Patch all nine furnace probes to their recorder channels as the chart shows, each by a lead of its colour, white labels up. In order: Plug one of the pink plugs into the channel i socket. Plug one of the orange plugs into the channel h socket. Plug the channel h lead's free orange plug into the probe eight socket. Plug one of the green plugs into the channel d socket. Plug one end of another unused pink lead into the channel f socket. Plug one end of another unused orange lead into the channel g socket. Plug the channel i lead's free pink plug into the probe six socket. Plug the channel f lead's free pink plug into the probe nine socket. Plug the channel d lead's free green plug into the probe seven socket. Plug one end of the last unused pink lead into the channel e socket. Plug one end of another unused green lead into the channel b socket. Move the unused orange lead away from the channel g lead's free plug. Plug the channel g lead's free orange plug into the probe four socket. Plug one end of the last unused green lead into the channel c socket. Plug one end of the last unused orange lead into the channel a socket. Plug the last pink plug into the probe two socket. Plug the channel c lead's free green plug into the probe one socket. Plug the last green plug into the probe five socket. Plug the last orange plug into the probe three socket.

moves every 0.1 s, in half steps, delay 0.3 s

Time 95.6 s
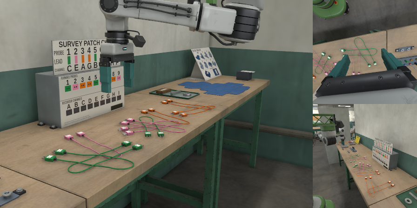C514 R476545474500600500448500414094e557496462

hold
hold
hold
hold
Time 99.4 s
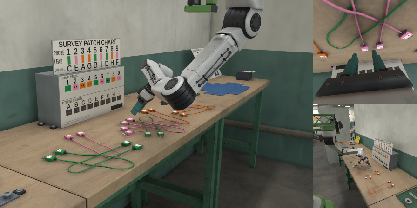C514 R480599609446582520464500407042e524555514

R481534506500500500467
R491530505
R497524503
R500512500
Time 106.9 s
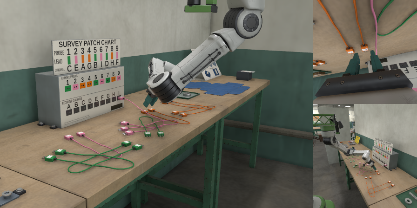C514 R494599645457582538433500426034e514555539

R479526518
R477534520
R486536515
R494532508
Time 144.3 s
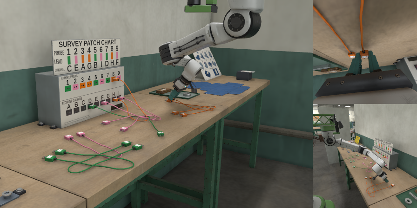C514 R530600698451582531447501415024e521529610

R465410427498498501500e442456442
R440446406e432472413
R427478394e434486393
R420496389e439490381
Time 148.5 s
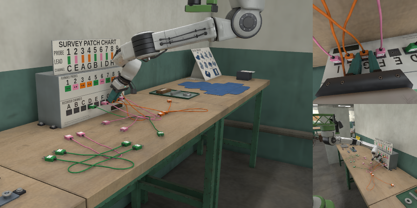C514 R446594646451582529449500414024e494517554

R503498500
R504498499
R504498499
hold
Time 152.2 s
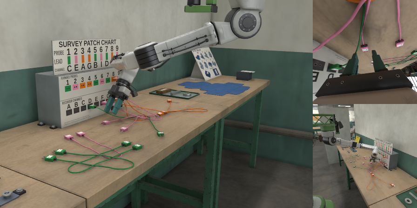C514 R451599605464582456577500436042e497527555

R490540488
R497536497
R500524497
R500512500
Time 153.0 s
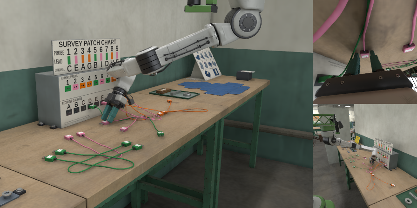C514 R447608600463582456577500436032e498532553

hold
R499500496498512501500
R498500494497522500468
R498498494499516498500
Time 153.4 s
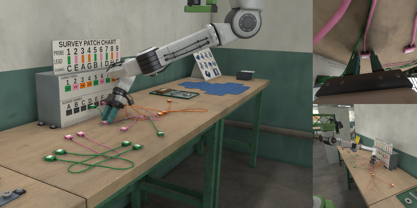C514 R447609600464582456578500437032e499532554

R500498500500506500500
hold
hold
hold
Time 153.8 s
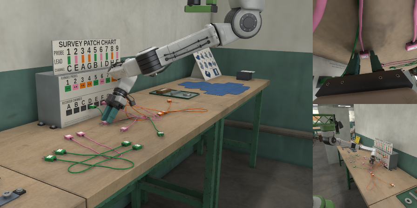C514 R446609599459582459571500429032e498532551

hold
hold
R500470500500506500500e491478487
R498436501500514500500e485458471
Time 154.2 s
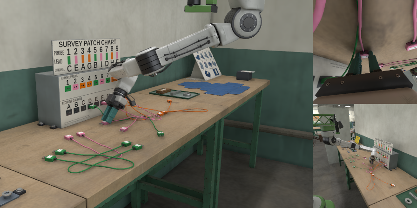C514 R446609599459581459570500429024e498532550

R498406507500536500500e482442446
R502398517500560500500e485434431
R511400528500574500500e489434430
R520410538499576498500e493434440
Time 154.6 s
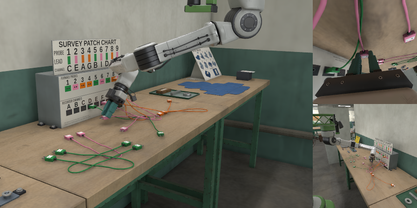C514 R446600600456581463565500424024e497528547

R530426553499576498500e496442453
R537436564502578499500e500452463
R537442579502578499500e499460480
R528448587500574500500e496466498
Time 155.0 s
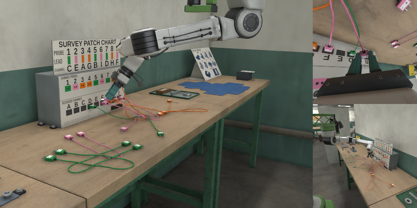C514 R449580606443582490517499401024e494514534

R498464584500560500500e493476514
R467478566502544499500e494490521
R456492547502524499500e494496524
R460498530
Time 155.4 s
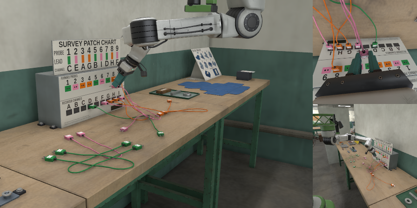C514 R456568623446582521463499407024e494504529

R470500518
R481498511
R490498506
R494500502
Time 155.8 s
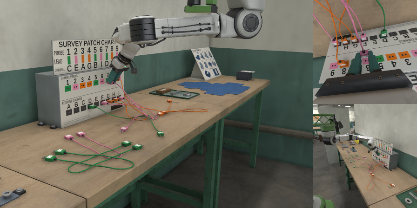C514 R447567632451582529449500414024e492503536

hold
hold
R500498500
hold
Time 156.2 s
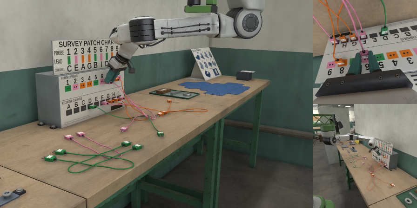C514 R445567633451582529449500414024e492503537

R498498501
R495500504501502502500
R488500508
R484498509
R481498511
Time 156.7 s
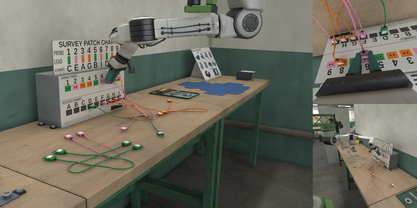C514 R445567633451582529449500414024e492503537

R479498513
R476500515
R478500514
R475500514
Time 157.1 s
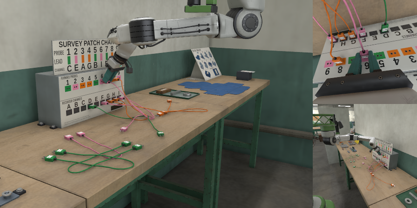C514 R442567635451582530449500414024e492504539

R478500514
R484500509
R491500505e500496497
R500500500
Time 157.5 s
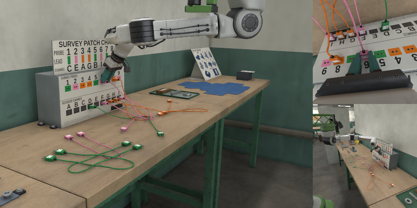C514 R440567636452583529449500414024e492505541

R502498499
hold
hold
R503498500501500502510
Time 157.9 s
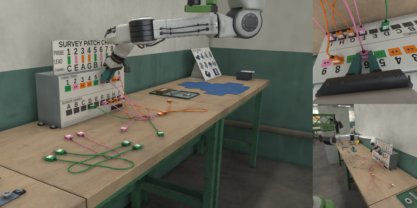C514 R440567636451582529449500414024e492504541

hold
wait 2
R502498499
hold
R503498497
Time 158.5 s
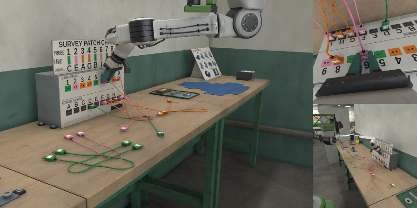C514 R440567636450582530449500414024e492504541

R522484486
R545472469500496500500
R561484442500476500500e507496454
R565506422500452500500e510520460
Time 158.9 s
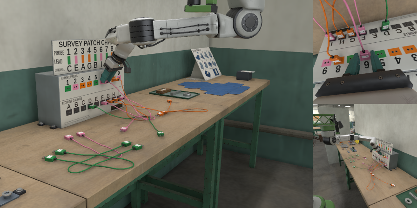C514 R441566636450581530449500414034e492503539

R553530417500434500500
R540546421499426498508
R529558427499422498500
R523562432500420500500e504548529
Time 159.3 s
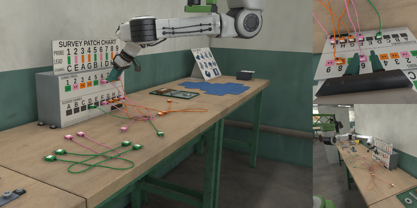C514 R452564625446581521464500407034e493504531

R523562435500420500500
R526560432499420498500
R532560433499422498500e510548521
R536560432499422498500e502516517
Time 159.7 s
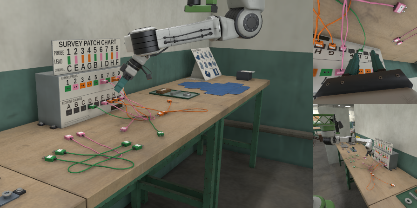C514 R458575609443582490518501402041e494514533

R542554426500426500500e497492505
R544548425500434500500e498488494
R536544444500454500500e499494493
R522538468500476500500e502504496
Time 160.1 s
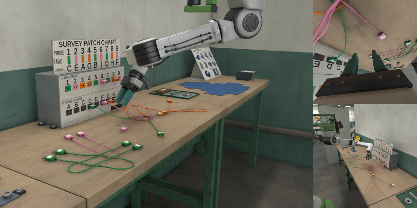C514 R466590593461582458574500433042e496521537

R509522486500490500500e503508497
R503510495e503508497
R502502499
hold
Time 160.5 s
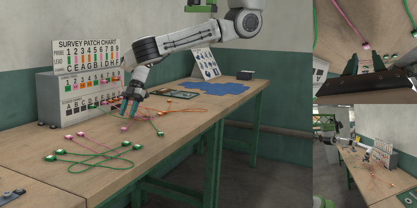C514 R472598583474582449590501456042e496522536

hold
hold
R495514485499488498500
R490528474499478498500
R489536472500476500500
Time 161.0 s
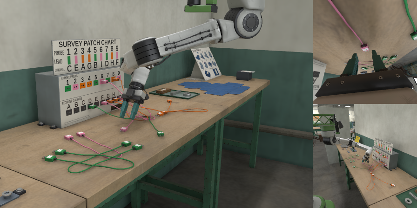C514 R472599582475582448590501457042e496522536

R493536480500482500468
R496532490500490500500
R497522497
R500512500
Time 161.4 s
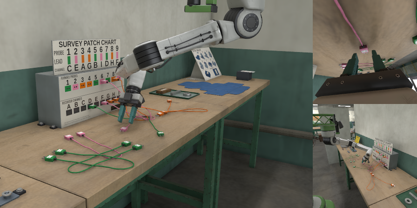C514 R471604578482582445595500468042e498526535

hold
hold
R500498500500500500475
hold
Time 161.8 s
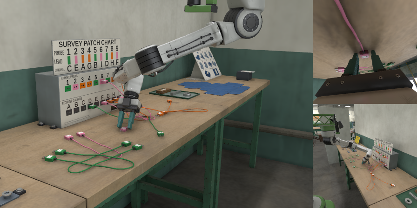C514 R470609577484582445596500473033e499529536

hold
hold
R501468504500504500500e493478495
R502438511500512500500e486458491
R507418536500532500500e482446500
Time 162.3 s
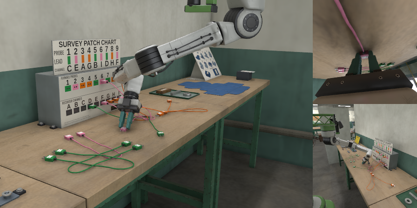C514 R470609577484582445596500473024e499529535

R514414565500554500500e479442516
R519422589500568500500e478440532
R523440599500574500500e481448545
R525454602499576498500e484450546
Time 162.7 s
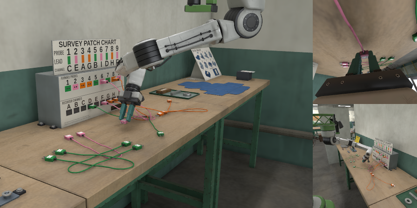C514 R471599580478582447592500462024e496522535

R525460602500578500500e489454542
R524462601500578500500e492458536
R527462601500576500500e494460532
R528460603500576500500e494458527
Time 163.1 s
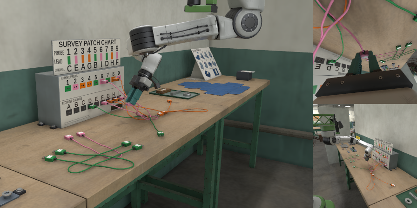C514 R475585601454582465560500420024e492510543

R529458607502578499500e498456528
R520458615502576499500e498456528
R504460621502572499500e498466528
R473468616502558499500e501476531
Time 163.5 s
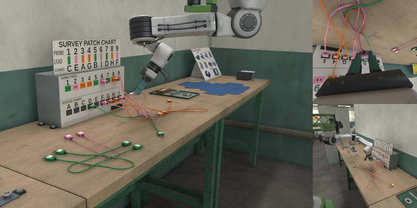C514 R482576625442582499500499400024e491499552

R445476604503542500500
R429486580503522500500
R430496553
R442498534500500500500e503508524
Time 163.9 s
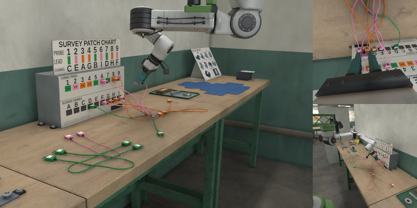C514 R480568650449582526455499411024e491493559

R454498524e503502521
R469500516e501500513
R479500510
R490500506
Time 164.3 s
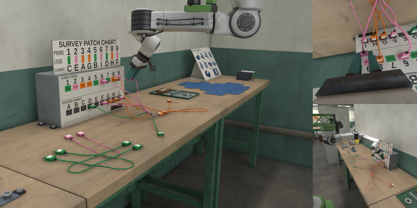C514 R467567661451582529449500414024e492495565

R494500502
hold
hold
hold
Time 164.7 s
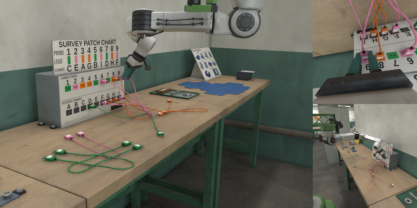C514 R463567663451582529449500414024e492496566

R494500502
R487500506501502502500
R482500510
R481500511
R481498511
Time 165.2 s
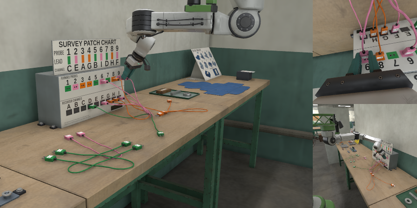C514 R462567663451582529449500414024e492496567

R475498514
R476498513
R476500513
hold
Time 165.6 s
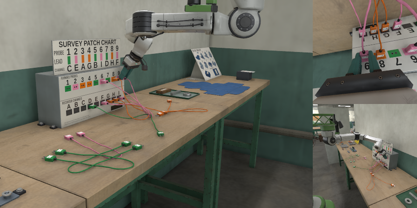C514 R459567665451582530448500414024e492497568

hold
R491500502
R502500496e499492496
R505500496
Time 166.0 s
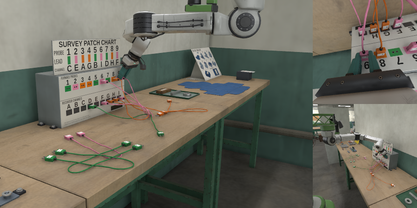C514 R457567666452583529448500414024e493498569

hold
R503498497
hold
R503498497499500498510
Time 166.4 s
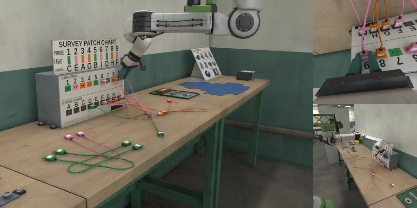C514 R457567666450581530448500414024e492497569

hold
hold
hold
R505496496
R522484486
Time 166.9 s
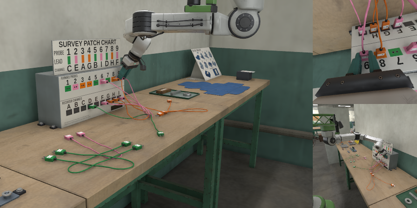C514 R458567666451582530448500415031e492497569

R543470470500496500500
R561472442499484498500e494466466
R571482417497468497500e495470464
R567504397498450494500e497488469
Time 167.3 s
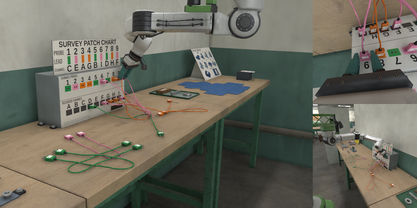C514 R460566665451582530448500414034e492496567

R560526387498438494515e498508473
R552540383498430491500e497520479
R549546383499426490500e497532476
R549550386499422490500e499542474
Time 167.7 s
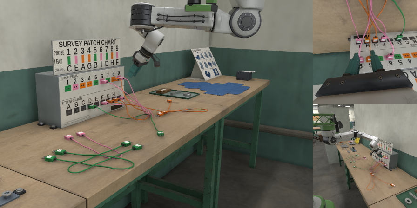C514 R473562649447583518468500405034e491491560

R550550387499422490500
R549546391502422490500
R550550393503422492500e508564445
R553548393505422493500e512558431
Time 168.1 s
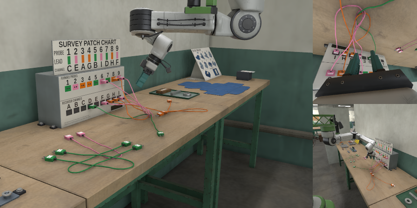C514 R484572624451586491519501402038e491497554

R553548393505424493500
R554548392506426495500
R556548393506430495500e538560398
R554546400506440498500e545550400
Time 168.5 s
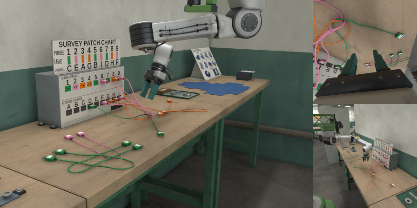C514 R496583599470590468574501433049e493513537

R549544413504452499500e548542408
R534540441503470497500e538532437
R521536469502484499500e523522469
R508524488
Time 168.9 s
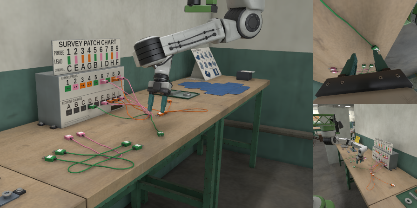C514 R506592579488592463596500470049e500522521

R503510495
hold
R500500500
hold
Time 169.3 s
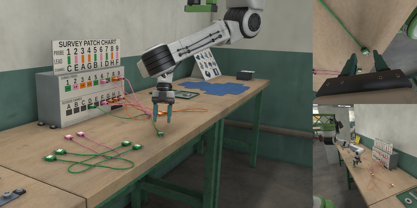C514 R511600571494593463599500485049e506527512

hold
R498512486
R496526471
R498534470
R499536480
R498532489499498498500
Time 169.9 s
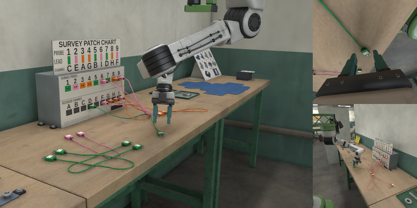C514 R511601569494593463599500485049e507528511

R499524496
R502512499500500500500
hold
hold
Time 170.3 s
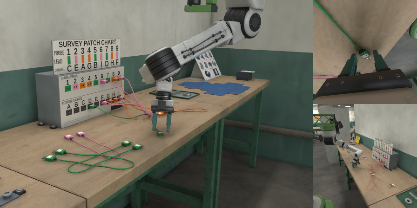C514 R510609564495593462599499486049e510531508

R498498501500500500460
R500498500500500500460
R500500500500500500460
R500500500500500500460
